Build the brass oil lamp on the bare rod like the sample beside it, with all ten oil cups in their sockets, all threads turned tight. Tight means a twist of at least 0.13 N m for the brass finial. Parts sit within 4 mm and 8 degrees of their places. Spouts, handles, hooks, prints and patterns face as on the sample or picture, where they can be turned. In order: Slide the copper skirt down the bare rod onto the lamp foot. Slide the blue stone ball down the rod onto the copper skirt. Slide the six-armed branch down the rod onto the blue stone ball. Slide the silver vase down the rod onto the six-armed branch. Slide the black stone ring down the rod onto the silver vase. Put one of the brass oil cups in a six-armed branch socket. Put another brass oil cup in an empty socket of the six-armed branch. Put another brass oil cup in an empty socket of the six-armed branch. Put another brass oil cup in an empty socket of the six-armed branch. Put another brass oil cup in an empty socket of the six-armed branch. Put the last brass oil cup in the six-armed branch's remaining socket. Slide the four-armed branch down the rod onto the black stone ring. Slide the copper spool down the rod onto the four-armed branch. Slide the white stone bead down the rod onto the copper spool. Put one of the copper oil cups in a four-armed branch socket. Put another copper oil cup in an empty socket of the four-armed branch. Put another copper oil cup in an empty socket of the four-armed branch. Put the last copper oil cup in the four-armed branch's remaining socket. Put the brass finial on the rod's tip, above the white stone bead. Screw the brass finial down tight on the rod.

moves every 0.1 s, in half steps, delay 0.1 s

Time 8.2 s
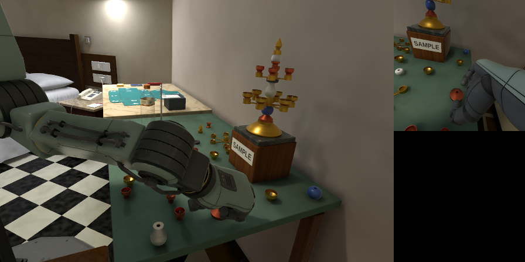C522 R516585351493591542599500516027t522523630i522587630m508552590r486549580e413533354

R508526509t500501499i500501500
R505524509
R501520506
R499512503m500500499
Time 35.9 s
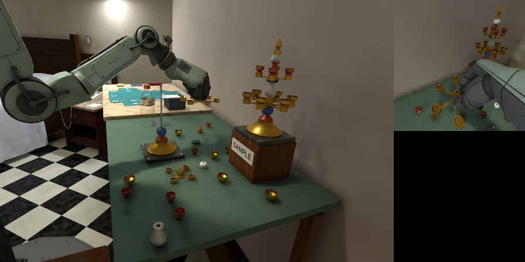C522 R502541449521583552593499463004t519540649i521572650m509554576r487551568e401535377

R470444469504464502500
R472448468505464504500
R472452468503466505500
R472456468503466505500
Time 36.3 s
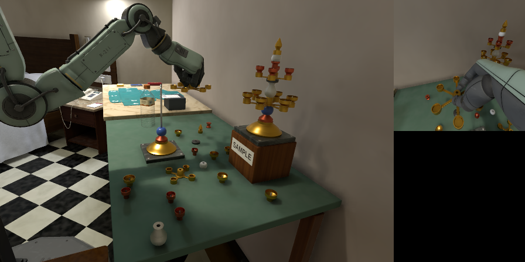C522 R495530443507582557599502486004t519540649i521573650m509554576r487551568e401535375

R470462469503464505500
R465468465503464505500
R458474460502464503500
R450484455502466499500
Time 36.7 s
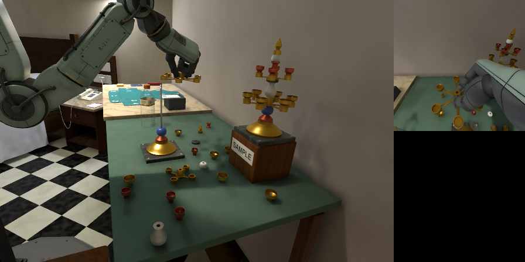C522 R486522435487581558599505516004t519540649i521573650m509554576r487551568e405535372

R444498452500470496500
R453510460499478494500t503514495i502487496m500500499
R471518475500486496500
R488516488499492498500
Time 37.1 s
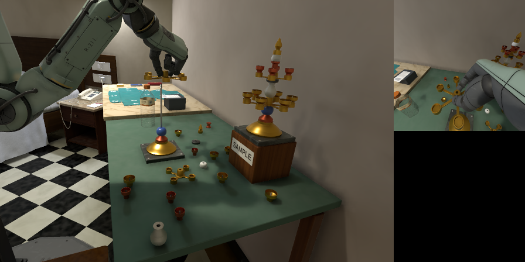C522 R475522426480582554594500535004t520540649i521573650m509554576r487551568e397536368

hold
hold
R500498500
hold
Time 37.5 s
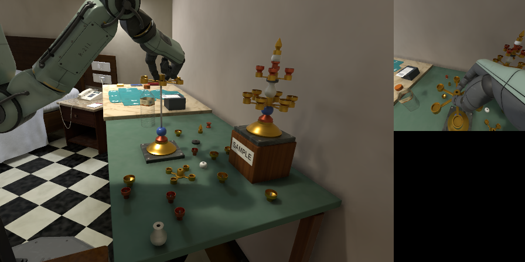C522 R474524425479582553593500537004t520540648i521573650m509554575r487551568e396536368

R500500500502490499500
R502504499503478498500
R502508499504474500500
R502508499503480501500
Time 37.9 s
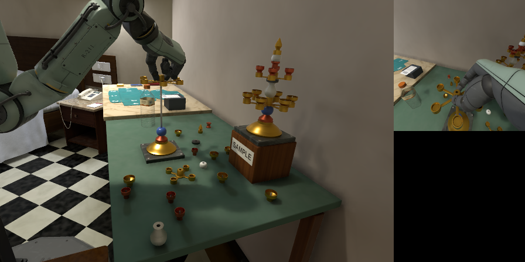C522 R474525425474581552588499547004t521540648i521573650m509554575r487551568e399536368

R499512498502488499500
R499520498
R500538500
R500554500
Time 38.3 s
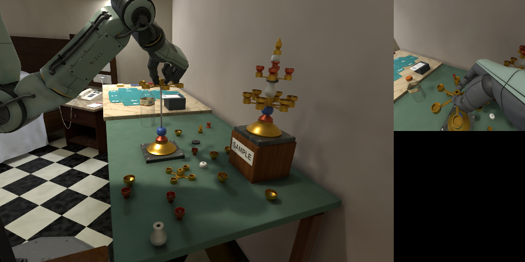C522 R474529425470581551584498554004t521540648i521573650m509554575r487551568e397536368

R500568500
R500576500
R499578498
R500576500
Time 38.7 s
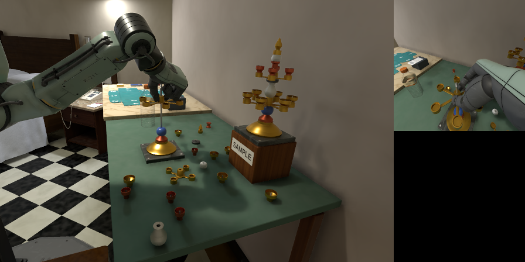C522 R474545425470581551584498554004t521540648i521573650m509554575r487551568e389537367

R500570500
R499558498
R500542500
R500526500
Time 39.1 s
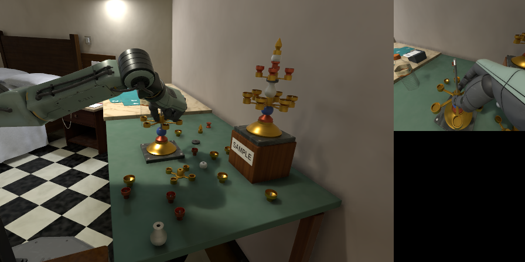C522 R474559425470581551584498554004t521540648i521573650m509554575r487551568e385537366

R499512498
hold
hold
Rt501514496
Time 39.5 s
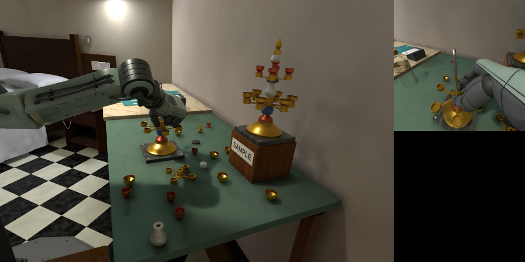C522 R474562425470581551584498553004t521540648i521573650m509554575r487551568e384537366

R500502500t500506498i501494498
Rt500499500i500501500
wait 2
Rt500499500i500501500
hold
Rt500495500i499505500m500500501r500499501
Rt499494500i499506500m500499506r500498506
Rm500499505r500499506
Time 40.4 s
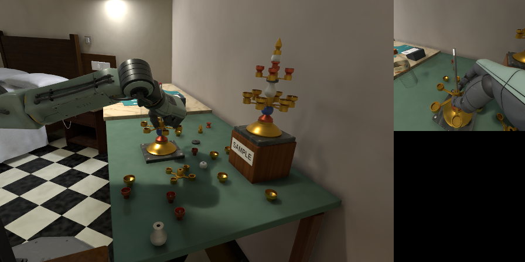C522 R474563425470581551584498553009t521537648i521576650m509554576r487551568e384537366

Ri500502500m499499508r500499507
Rm499500505r500499506
Rt499500500i500499500m500501505r500499505
Rm500500503
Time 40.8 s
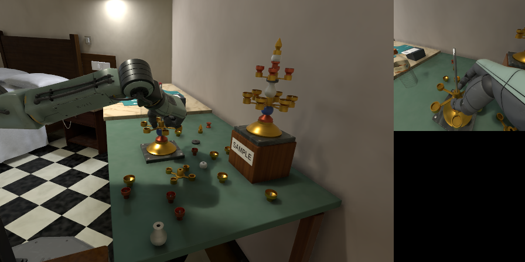C522 R474563425470581551584498553015t520532648i520581650m508553584r487549577e384537366

Rm500500503
Rt499499501i499501500m500500502
R502494496t499494501i499504500m500500502
R506486490t499490500i499508500m500500502
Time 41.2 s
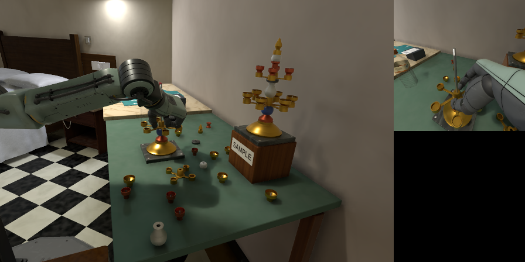C522 R474562425470581551585498553018t520531649i520582650m508553588r487548579e384537366

R512482474498502501500t500489500i500510500
R520480455498506501500t500491500i500509500
R524486435498506501500
R524494416497506499500t500498500
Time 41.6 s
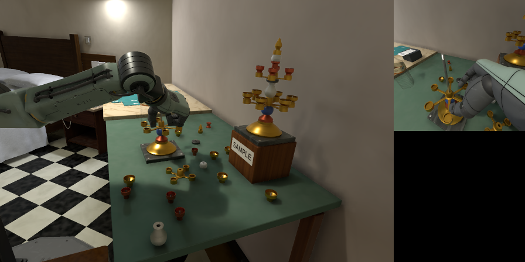C522 R477559417471581551586498551034t519520649i520592650m508553589r487548579e386537366

R522502403499508498500
R516508398497508499500
R512512400497508499500
R512516400496508498500
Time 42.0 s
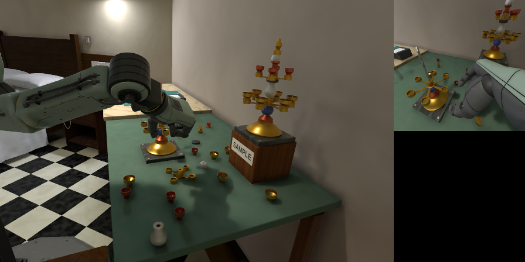C522 R482560393476582552589498545035t519519649i520593650m508553589r487548579e390537366

R510520399496508498500
R510520399496508498500
R508518400497506499500
R505518399
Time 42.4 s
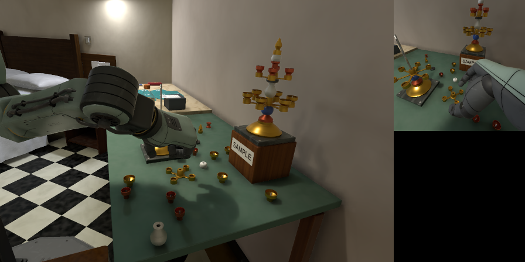C522 R485564371481583553592497539035t519519649i520593650m508553589r487548579e395536363

R504518397498502501500
R504518397
R502518398
R501520400498498504500
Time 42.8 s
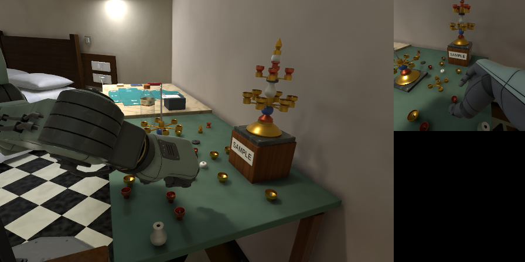C522 R486568348481583553592497538035t519519649i520593650m508553589r487548579e403535355

R500520402498496504500
R501522408499496503500
R499520428500496504500
R499518456
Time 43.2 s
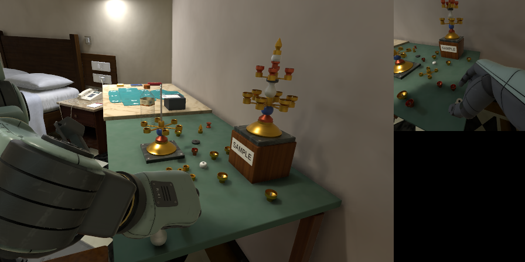C522 R486572329477582553591499540035t519519649i520593650m508553589r487548579e411531343

R501512478
R500506493
hold
hold
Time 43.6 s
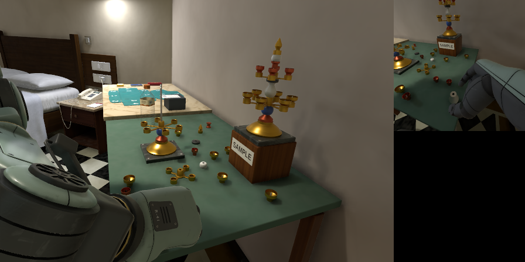C522 R486574326477582553591500541035t519519649i520593650m508553589r487548579e413530341

R501502502t500502500i500499500
R501510506t500505500i500496500
R503518512t500506500i500495500
R505526516t500505500i500495500
R503532517t500505500i500494500
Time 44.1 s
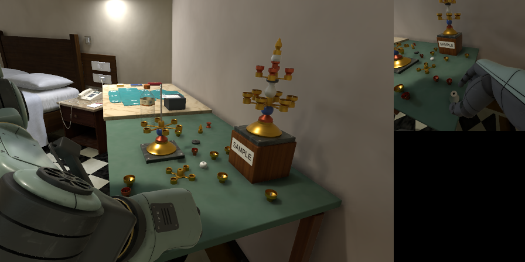C522 R486577328477582552591500541028t519524649i520589650m508553589r487548579e412530342

R501532513t500504500i500494500
R501528509t500505500i500494500
R499524505t500505500i500494500
R498520504t500505500i501494500
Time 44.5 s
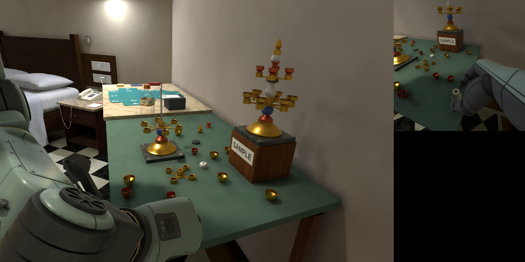C522 R487583330477582553591500541021t519528649i520583650m508553589r487548579e412531343

R498512504t500505500i501494500
Rt500501499i500498499
Rt501509498i501491498m500500499r500500499
Rt501517495i502484495m500499496r500500496
